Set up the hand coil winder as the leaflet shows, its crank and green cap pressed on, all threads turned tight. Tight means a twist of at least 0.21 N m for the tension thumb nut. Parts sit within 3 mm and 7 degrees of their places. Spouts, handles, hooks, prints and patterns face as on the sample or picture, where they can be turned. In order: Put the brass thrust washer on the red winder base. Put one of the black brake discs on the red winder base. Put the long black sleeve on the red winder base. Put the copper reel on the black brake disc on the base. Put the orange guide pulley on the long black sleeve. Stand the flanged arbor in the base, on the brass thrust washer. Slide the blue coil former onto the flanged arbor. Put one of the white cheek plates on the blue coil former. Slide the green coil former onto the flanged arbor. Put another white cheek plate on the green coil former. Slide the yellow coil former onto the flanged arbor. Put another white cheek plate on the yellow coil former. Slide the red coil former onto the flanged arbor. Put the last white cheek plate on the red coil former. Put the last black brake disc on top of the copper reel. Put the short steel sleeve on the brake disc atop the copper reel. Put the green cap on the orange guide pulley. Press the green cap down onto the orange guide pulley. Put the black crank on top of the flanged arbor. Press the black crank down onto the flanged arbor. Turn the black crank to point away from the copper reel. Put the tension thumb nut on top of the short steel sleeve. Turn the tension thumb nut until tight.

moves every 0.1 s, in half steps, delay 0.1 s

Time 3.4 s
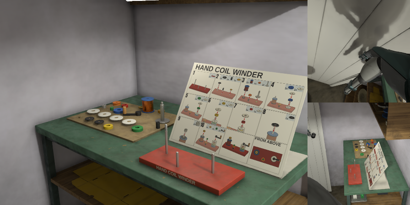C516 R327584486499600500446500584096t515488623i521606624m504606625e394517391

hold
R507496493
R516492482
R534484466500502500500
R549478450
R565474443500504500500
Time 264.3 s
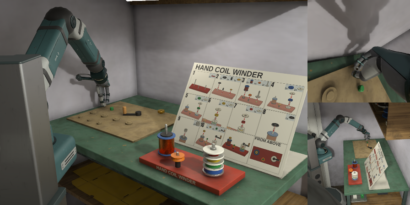C516 R439615641500600500517500599014t516532624i523561625m506560625e425516539

R540458423500508500500
R545468409500512500500t500511497i499494498m500494498
R550476403500514500500t500513496m500493497
R551478402498514501500t500514496i499493498m500492497
R551478402498514501500
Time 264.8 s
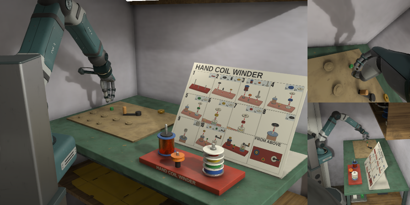C516 R450605620500600501526499596014t516532624i523561625m506560625e427500523

R551478402498514501500
R553478402498516501500
R555480401498518501500
R555480401498518501500
R553478402497518499500
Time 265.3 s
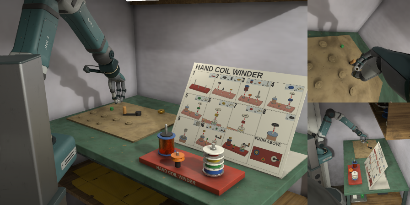C516 R463599594500600500541500591014t515532624i524561625m506560625e428490504

R553478402500520500500
R555478399500522500500
R555478399498524501500
R555478401498524501500
R557478400497526499500
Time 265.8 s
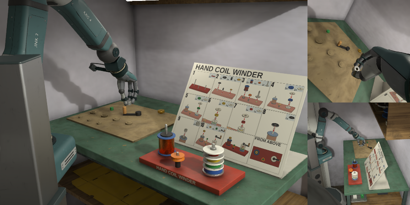C516 R476593567500600501558500581014t515532624i524561625m506560625e424484486

R556480399498526501500
R556480397498528501500
R556478397499530498500
R556476397499530498500
R556478397498530501500
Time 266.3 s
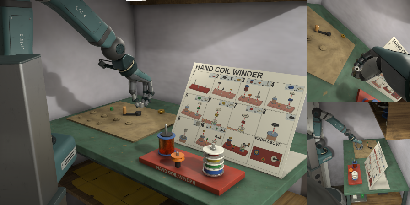C516 R490588541500600501577500564014t515532624i524561625m506560625e416482474

R556478399498532501500
R556478397498532501500
R555480399497530499500
R551486407497528499500
R537494428497520499500
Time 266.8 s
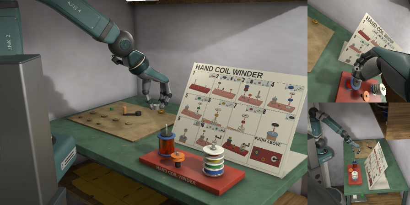C516 R503582515500600501592500539014t515532624i524561625m506560625e410482470

R526500451499514498500
R514502472
hold
R503500495498500501500
hold
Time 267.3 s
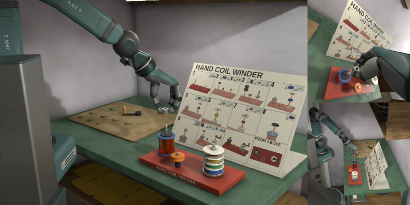C516 R509582504500600500596500528014t515532624i524561625m506560625e410482471

hold
hold
R500522500
R500542500
R502544499
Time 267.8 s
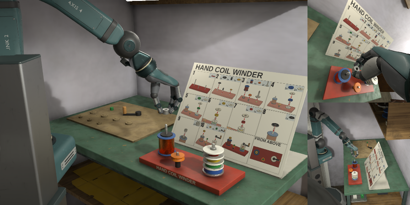C516 R509584504500600500596500529014t515532624i524561625m506560625e412482471

R500536500t499514496i499494498m500491496
R498532501
R500534500
R500534500
R500532500t500511497i499496499m499493497
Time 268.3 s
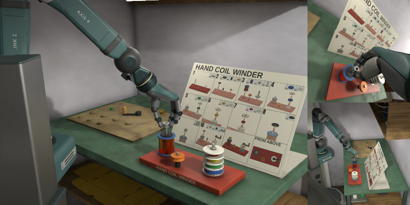C516 R509594504500600500596500529014t515531624i524560625m507560625e420482473

R498520501t500504499i500499499m500498499
Rt500499500i500501500m500501500
R500500500t500497500i500503500m500503500
Rt500495500i500505500m500505500
Rt500492500i500509500m500509500
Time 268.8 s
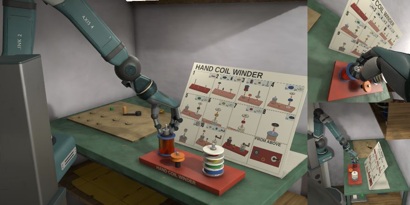C516 R509599504500600500596500529018t515529624i524562625m506562625e424482474

Rt500495500i500506500m500507500
Rm500504500
hold
Rt501500500
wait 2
R500482500
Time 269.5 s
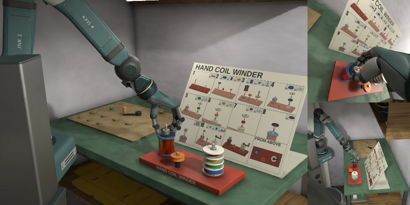C516 R509599504500600500596500529031t515523624i524569625m506570625e424482474

R500462500
R497450503
R495448510500498500500t500501500i500501500
R484460535500490500500t500505499i500499500m500498499
R472476562500480500500t500502500m500498500
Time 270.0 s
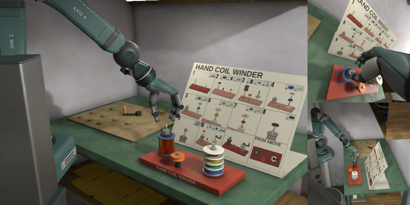C516 R508588505500600500595500530031t515524624i524570625m506570625e415482472

R463494584500474500500t500505499i500498500m500498499
R457508597500470500500t501510498i500496499m500495499
R454514602501468502500t500502500i500499500m500499500
R451516605501470502500t500496501i500501501m500501501
R452518607503470501500i500502501
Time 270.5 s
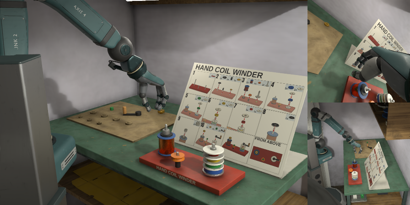C516 R498588529500600499584500554020t516531623i524567625m506566624e415482472

R452518607502470499500
R449518606502472499500
R447516606503472501500
R447516606501474502500
R450518608501474502500
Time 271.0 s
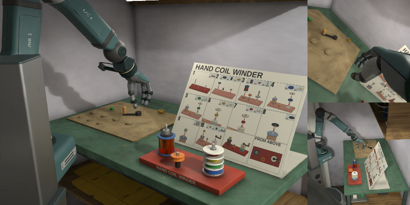C516 R485592556500600499566500575027t515526624i524568625m506568625e423483481

R449518606502476499500
R449518604502478499500
R447518605503478501500
R449518606503480501500
R450518603503482501500
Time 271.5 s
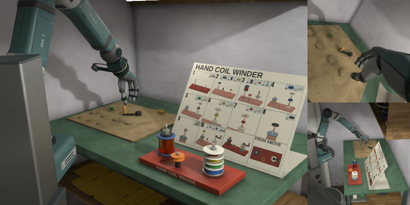C516 R473597584500600499549500587027t515526624i524568626m506568625e428487496

R448518602502482499500
R449516604502482499500
R450518603500484500500
R450520601500486500500
R452522601502486499500
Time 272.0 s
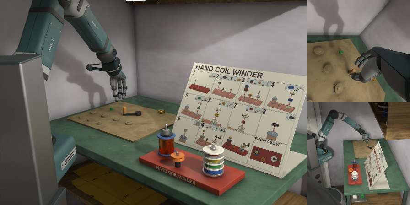C516 R460601611500600499534501594027t515526624i524568625m506568625e430495514

R456528593502488499500
R460534581503490501500
R472536554503494501500
R486534526
R495520510502498499500
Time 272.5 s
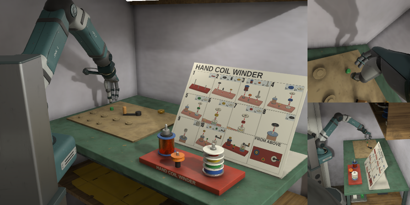C516 R451609631500600499525501597027t515526624i524568626m506568625e429507530

hold
R498500501
hold
hold
hold
R497516499
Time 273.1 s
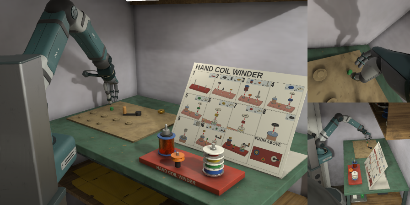C516 R450611632500600500524500597027t515526624i524568626m506568625e429509532

R495532497t500506500i500495500m500495500
R495536497
R497530499i500494500m500495500
R499518498t500504500i500494500m500495500
R500506500500500500500t500504500i500494500m500495500
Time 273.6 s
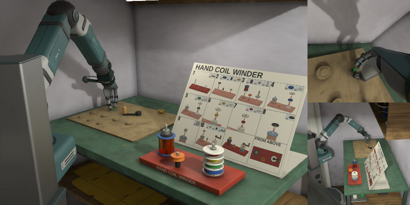C516 R450618632500600500524500597017t516531624i524564626m506563625e429512535

Ri500494500m500495500
Rt499499500i500498500m500495500
Rt500504499i500497499m500498499
Rt501512496i499495498m500496498
Rt502518494i499493497m499495497
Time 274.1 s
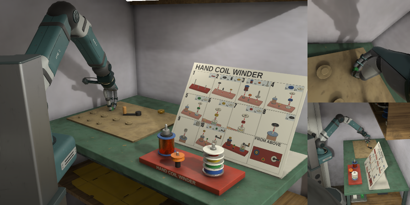C516 R449618632500600500524500597011t515531625i524558626m507558626e429512535

Rm499494497
Rt501516495i498492497m499493497
hold
R500496500t501516495i498491497m500492496
R500482500
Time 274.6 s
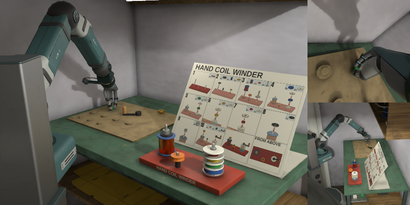C516 R449619632500600500524500597008t516535624i524558625m506558625e429512535

R501464497t501517494
R504440488
R511424475500502500500
R522422452500506500500
R531438428498510501500
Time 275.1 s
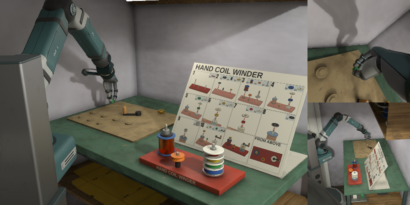C516 R451606629500600500525500597007t515535624i525557625m506558625e428505528

R538460413498512501500
R544478405500514500500
R546486400500514500500
R546490398498516501500
R546492400498516501500
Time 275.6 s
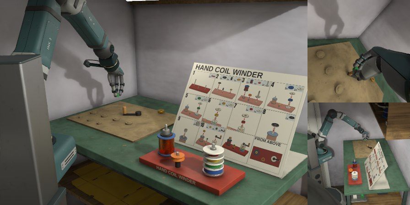C516 R461596606500600501536499593007t515535624i525557625m506558625e428492510

R548492399498516501500
R550490399498518501500
R550490397498520501500
R550492397498522501500
R550492399498522501500t502517494i497490496
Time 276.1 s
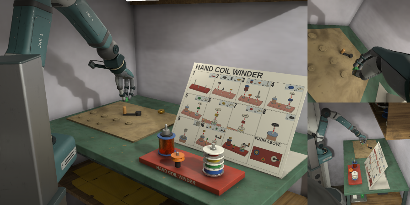C516 R472593578500600501551500586007t515535624i525557625m506558625e426485492

R550490397499524498500
R550490397499524498500
R550492397498526501500
R551492396498528501500
R551490394498528501500
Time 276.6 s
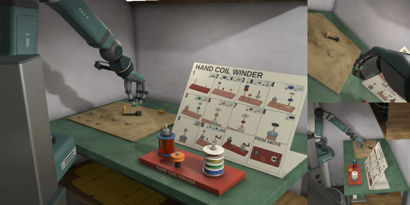C516 R484590551500600501570500572007t515535624i524557625m506558625e420482478

R551490394498530501500
R551490394499532498500
R550490392497532499500
R550490392498532501500
R550490392498532501500
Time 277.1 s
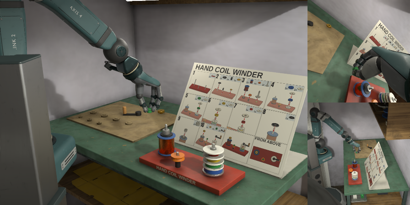C516 R497588524500600501587500549007t515535624i524557625m506558625e412482471

R549490390497532499500
R549492390497532499500
R549496390497532499500
R548504393500532500500
R542520406500526500500
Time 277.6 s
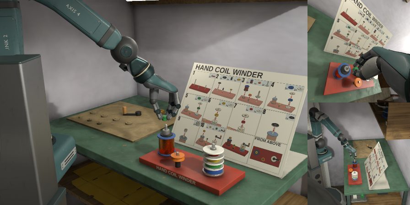C516 R509585496500600500598500521007t515535624i524557625m506558625e411482471

R533536423497520499500
R519542451497512499500
R509538476
R503522490
R503508495
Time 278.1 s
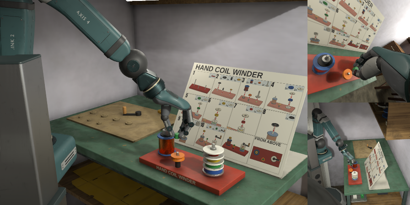C516 R516594481500600500600500505007t515535624i524557625m506558625e422482472

hold
hold
hold
R500520500
R499540498
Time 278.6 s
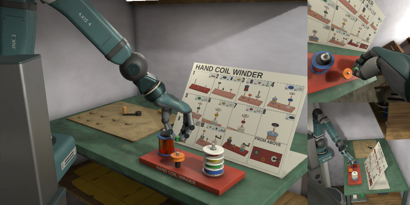C516 R516595480500600500600500505007t515535624i524557625m506558625e423482472

R501544497500502500500
R500536500
R498526501500500500500
R498520501t501513496i498492498m500494498
Rt500504499i499498499m500498499
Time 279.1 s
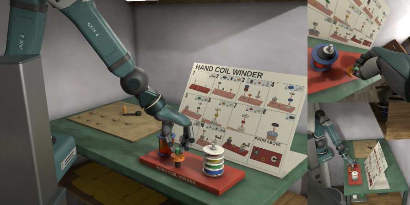C516 R516605480500600500600500505007t516535624i524557625m506558625e431484472

Rt500499500i500501500m500501500
Rt500497500i500503500m500504500
Rt500495500i500505500m500505500
Rt500492500i500509500m500509500
Rt500494500
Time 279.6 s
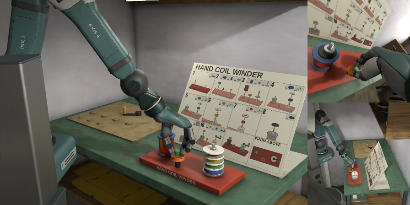C516 R516606480500600500600500505016t515531624i524562625m506562625e433484472

Rt500497500i500504500m500504500
hold
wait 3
R502482499
R504468501501500502500i500499500
R517474501499500509500t500505499i499497499m500498499
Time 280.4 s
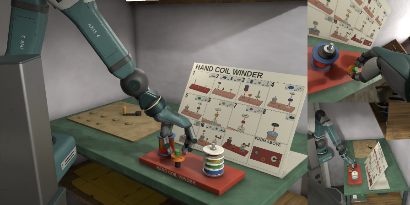C516 R516604480500600500600500505026t515526624i524567626m506568625e431484472

R531492498499500515500t500503500i500498500m501497500
R531510498500502513500t500506499i500497500m500498500
R518518498501502508500t501511497i499494499m500495499
R506520498t500502500i500498500m500499500
R500520500t499496501i500502500
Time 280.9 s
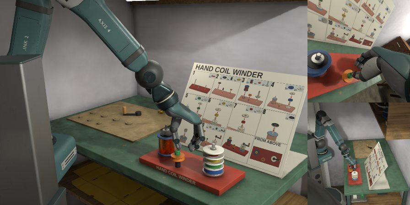C516 R521603480490600500599510504016t516533623i524563625m506564625e436485472

R496524499t499491503m500502501
R493530498t499490503
R493532498t499488503
Rt498487503
Rt498485504
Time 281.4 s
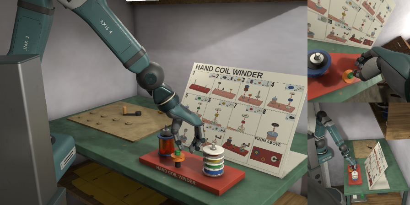C516 R522604480491600500600509504014t516536622i524565625m506565625e438485473

Rt498484504
Rt499483504
R490536497t499482504
R489540498t499481504
R489542498t499480504
Rt499478505
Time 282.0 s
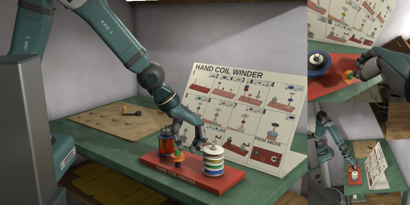C516 R522604480491600500599509504015t515535622i524565625m506565625e438485473

Rt499477505
Rt499476505
Rt499475504
R484546495t499474503
R481548494t499474503
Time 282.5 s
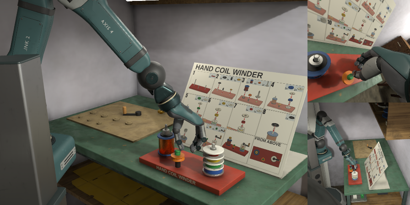C516 R523603480491600500599509504016t515534624i524565625m506565625e438485473

R481548494t499473503
Rt499471503
hold
Rt499470502
Rt499469502
R484542495t499468502
R485534494
